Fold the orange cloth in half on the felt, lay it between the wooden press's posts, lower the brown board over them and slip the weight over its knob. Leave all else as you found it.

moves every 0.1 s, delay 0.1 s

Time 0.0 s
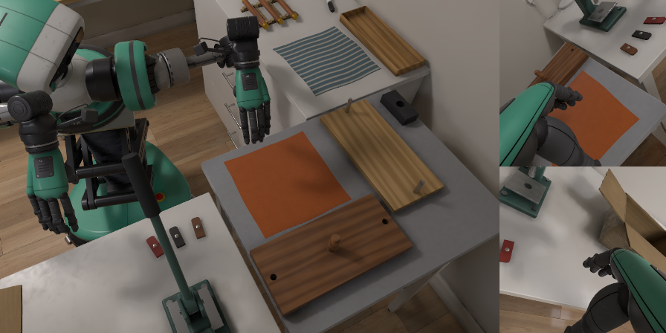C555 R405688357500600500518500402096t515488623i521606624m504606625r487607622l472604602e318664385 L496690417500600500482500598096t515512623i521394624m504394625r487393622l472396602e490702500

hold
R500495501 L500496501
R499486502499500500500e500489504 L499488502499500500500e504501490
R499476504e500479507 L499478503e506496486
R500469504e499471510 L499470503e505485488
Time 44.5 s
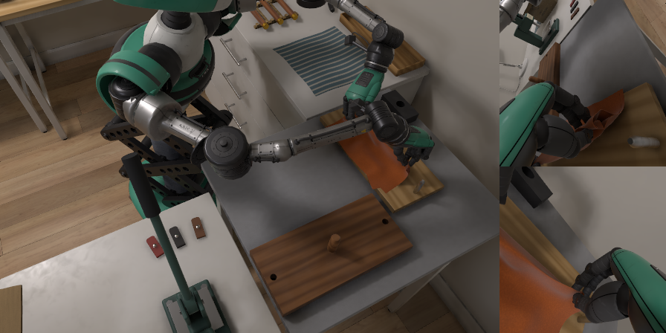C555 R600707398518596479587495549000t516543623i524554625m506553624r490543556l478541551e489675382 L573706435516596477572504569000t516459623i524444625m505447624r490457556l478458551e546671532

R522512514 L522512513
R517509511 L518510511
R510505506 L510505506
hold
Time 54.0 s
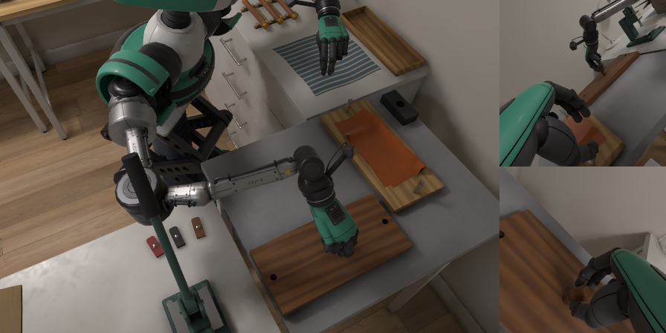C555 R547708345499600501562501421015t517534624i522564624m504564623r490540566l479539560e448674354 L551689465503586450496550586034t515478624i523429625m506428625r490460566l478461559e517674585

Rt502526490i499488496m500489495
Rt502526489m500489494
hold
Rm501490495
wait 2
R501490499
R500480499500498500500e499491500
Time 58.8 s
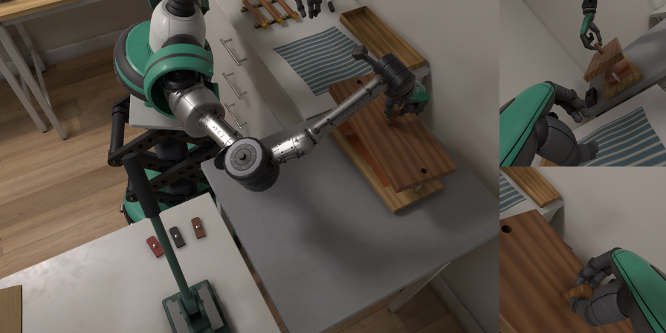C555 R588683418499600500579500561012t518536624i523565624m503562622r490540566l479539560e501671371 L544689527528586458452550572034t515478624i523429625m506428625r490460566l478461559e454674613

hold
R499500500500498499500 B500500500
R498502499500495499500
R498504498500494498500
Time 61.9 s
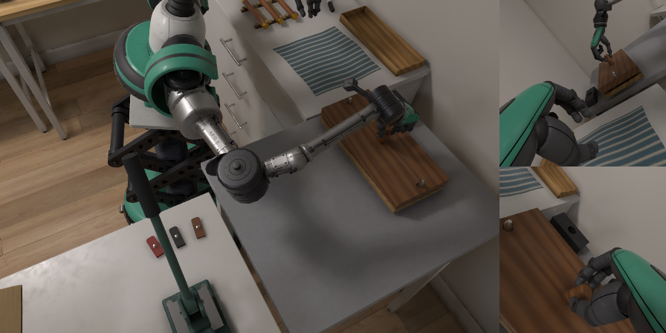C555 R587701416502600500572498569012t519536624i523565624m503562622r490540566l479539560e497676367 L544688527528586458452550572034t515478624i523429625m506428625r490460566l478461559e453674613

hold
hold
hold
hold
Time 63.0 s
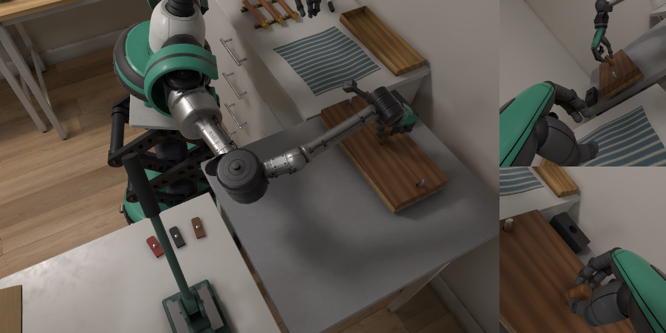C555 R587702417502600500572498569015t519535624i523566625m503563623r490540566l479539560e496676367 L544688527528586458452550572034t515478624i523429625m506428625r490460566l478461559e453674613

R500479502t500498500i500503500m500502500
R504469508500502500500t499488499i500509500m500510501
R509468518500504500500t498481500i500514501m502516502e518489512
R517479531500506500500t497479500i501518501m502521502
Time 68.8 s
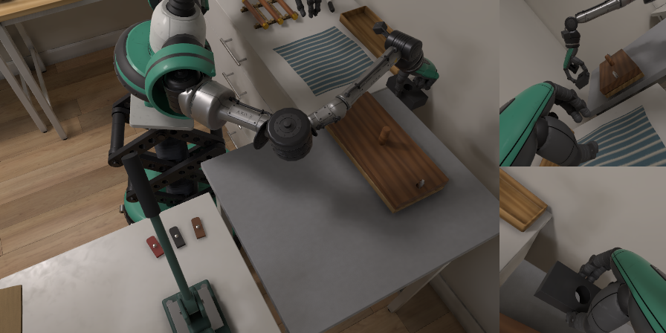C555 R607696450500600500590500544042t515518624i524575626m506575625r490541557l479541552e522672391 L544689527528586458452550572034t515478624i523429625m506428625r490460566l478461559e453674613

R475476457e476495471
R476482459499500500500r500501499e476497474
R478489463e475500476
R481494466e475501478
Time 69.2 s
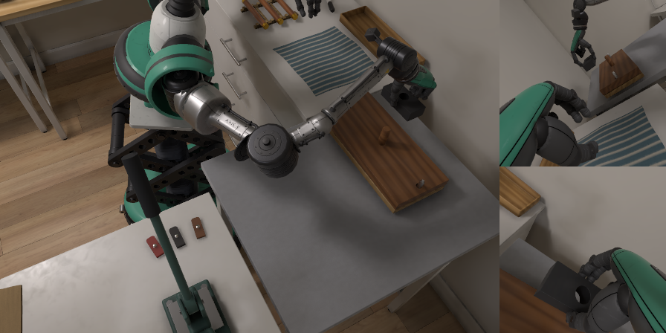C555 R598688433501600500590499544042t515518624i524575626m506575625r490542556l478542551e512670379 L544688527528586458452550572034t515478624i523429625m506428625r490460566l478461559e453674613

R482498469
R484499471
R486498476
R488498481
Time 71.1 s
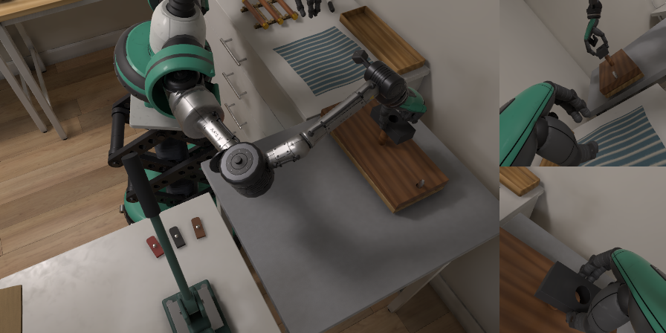C555 R589690417500600501590500544042t515518624i524575626m506575625r490542556l478542551e498672369 L544689527528587458452550572034t515478624i523429625m506428625r490460566l478461559e453674613

R497509502
R499510501
R499509500
R499504500
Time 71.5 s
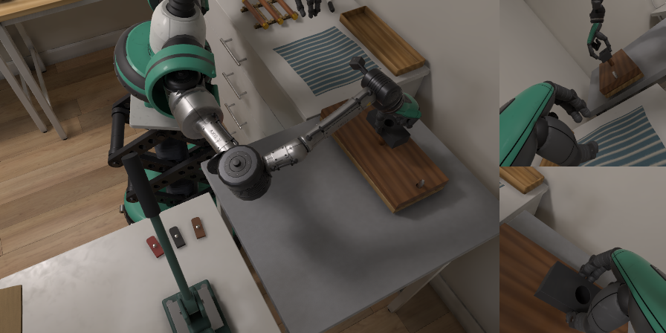C555 R588696418499600502590500544042t515518624i524575626m506575625r490542556l478542551e497674368 L544689527528587458452550572034t515478624i523429625m506428625r490460566l478461559e453674613

R499499500
hold
hold
R499503501
R499510501
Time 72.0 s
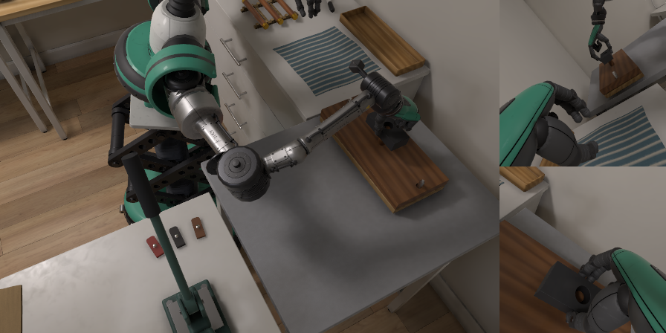C555 R588697417499600502590500544042t515518624i524575626m506575625r490542556l478542551e497674367 L544689527528587458452550572034t515478624i523429625m506428625r490460566l478461559e453674613

R498516500
R498516500
R498514500
R499510500
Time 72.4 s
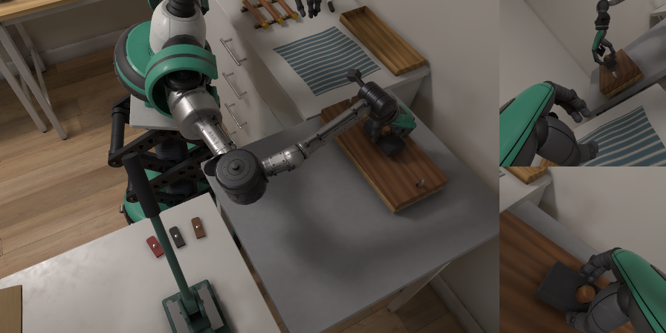C555 R588705418499600502590500544042t515518624i524575626m506575625r490542556l478542551e495676367 L544689527528587458452550572034t515478624i523429625m506428625r490460566l478461559e453674613

R499504501
hold
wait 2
R499501501t502520496i499491498m500491498
R499500500t500501500i500500501m500499500
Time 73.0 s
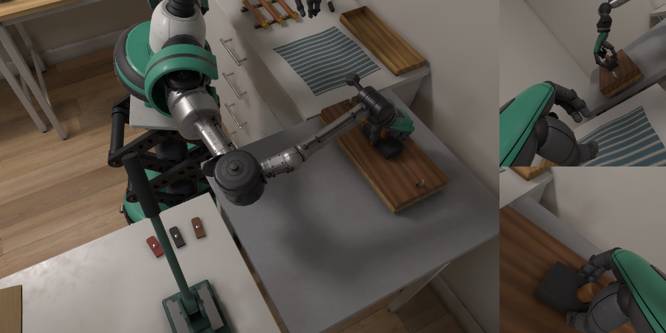C555 R588707418499600502590500544042t515518624i524575626m506575625r490542556l478542551e495676366 L544689527528587458452550572034t515478624i523429625m506428625r490460566l478461559e453674613

Rt500499500i500501500m500501500
R499498500t500499500i500501500m500501500
R499490500t500498500i500502500m500502500
R499479500t500498500i500502500m500502500
R499469500t500492499i500508499m500508499r500500503l500499502
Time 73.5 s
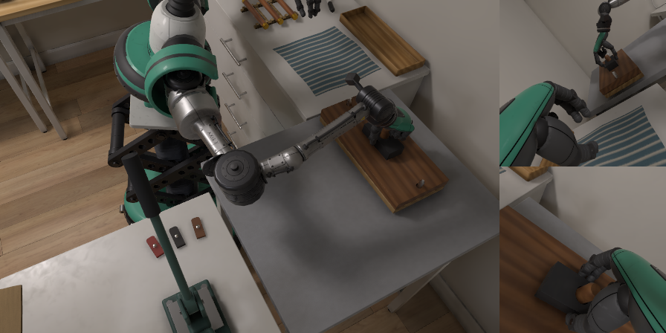C555 R588706418499600502590500544047t515516625i524578626m506578626r490542556l478542551e495676366 L544689527528587458452550572034t515478624i523429625m506428625r490460566l478461559e453674613

R497464500t500489499i500512499m500512499r500499504l501497503e503490502
R490462498t500490500i500509500m500510500r500497504l501498505
R480463497t500495500m500504500r500499505
R467470495r500499504l500499503
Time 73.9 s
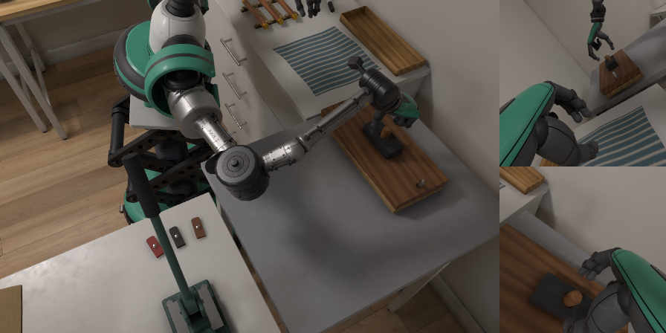C555 R586693417499600503590500544069t515505624i524589625m506589625r490541560l479539555e496673367 L544689527528586458452550572034t515478624i523429625m506428625r490460566l478461559e453674613

R457476494r500501503l500500502
R452482493r500500502l500500502
R451484493r500500502
R454486494l500500501
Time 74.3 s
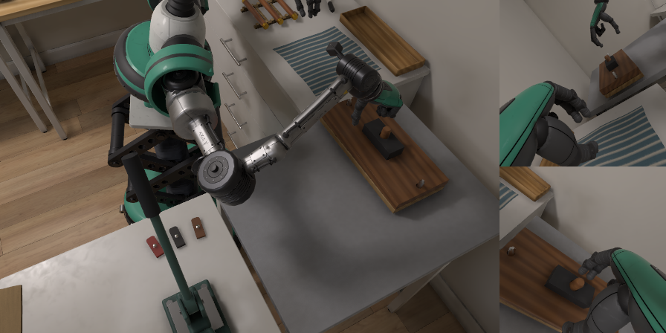C555 R571682415499600502590499544070t515504624i524589626m506589625r490541564l478539558e487672363 L544689527528586458452550572034t515478624i523429625m506428625r490460566l478461559e453674613

R458487494
R467490495
R477493497
R488497499
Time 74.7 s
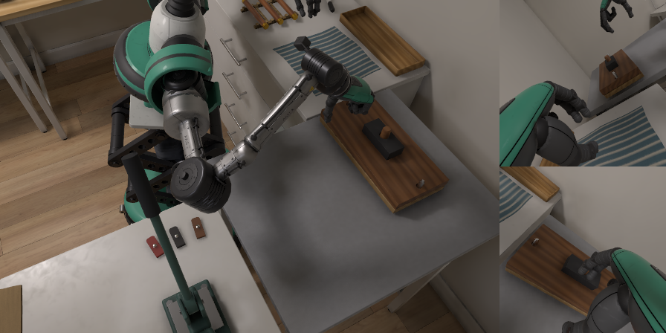C555 R554677413500600502590499544070t515504624i524589626m506589625r490540566l478539559e474673359 L544688527528586458452550572034t515478624i523429625m506428625r490460566l478461559e453674613

hold
R499499500
R500499500500500500500
hold
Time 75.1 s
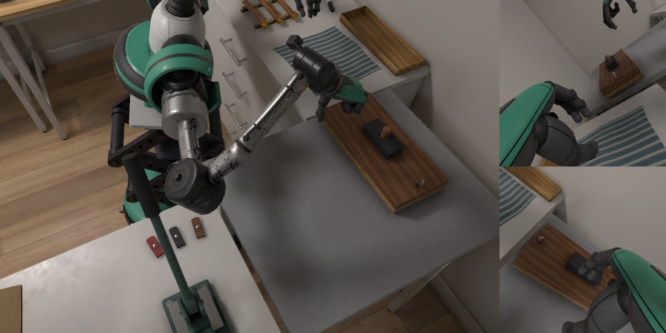C555 R551677413499600503590500544070t515504624i524589626m506589625r490540566l478539559e473673359 L544689527528586458452550572034t515478624i523429625m506428625r490460566l478461559e453674613

hold
hold
hold
hold
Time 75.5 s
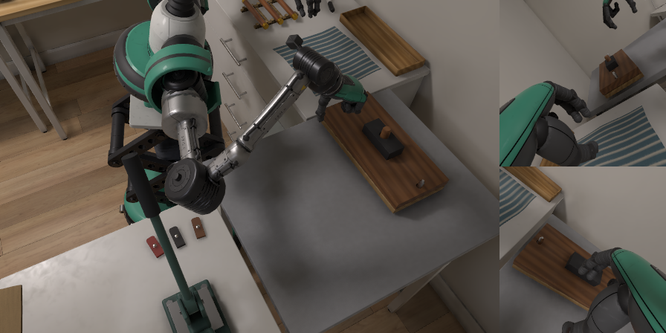C555 R551676413499600503590500544070t515504624i524589626m506589625r490540566l478539559e473673359 L544688527528586458452550572034t515478624i523429625m506428625r490460566l478461559e453674613

hold
hold
hold
hold
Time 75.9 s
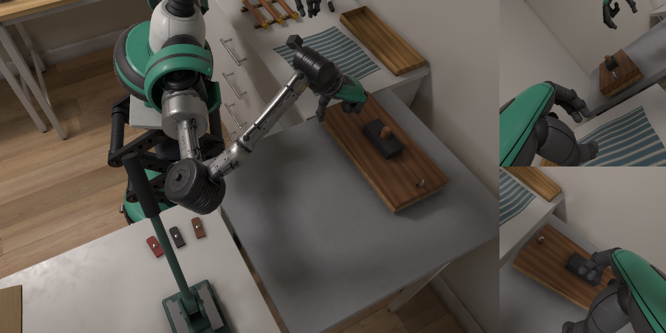C555 R551676413499600503590500544070t515504624i524589626m506589625r490540566l478539559e473673359 L544688527528586458452550572034t515478624i523429625m506428625r490460566l478461559e453674613

done
